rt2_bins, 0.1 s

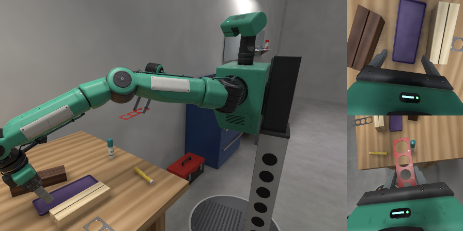R 469 298 207, 8 57 -82, 99 -13 0, 49. L 515 758 60, -9 -35 -93, -96 27 -1, 98. Camera -92 1036 505, 43 -84 -34, -89 -46 1

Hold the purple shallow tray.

0 128 128 128 128 128 128 162 127 128 120 128 128 128 27
